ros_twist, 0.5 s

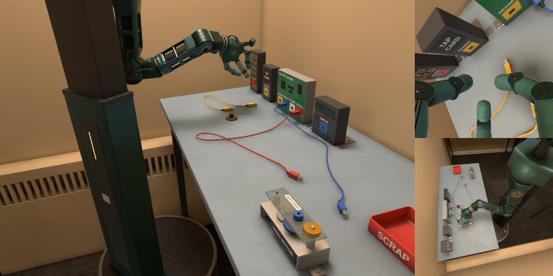R 404 -201 158, 59 -12 -80, -78 17 -60, 32, tips 0 -24 152, 21 12 152, -21 12 152. Base. Camera -589 -867 461, 67 60 -44, 64 -77 -6

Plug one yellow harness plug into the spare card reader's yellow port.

twist: {linear: {x: 0.000, y: 0.000, z: -0.102}, angular: {x: 0.00, y: 0.00, z: 0.00}}
gripper: {position: 0.032}
thumb: {thumb_x: 0.000, thumb_y: 0.000, thumb_z: 0.000}
index: {index_x: 0.000, index_y: 0.000, index_z: 0.000}
middle: {middle_x: 0.000, middle_y: 0.000, middle_z: 0.000}
cmd_vel: {linear: {x: 0.000, y: 0.000}, angular: {z: 0.000}}
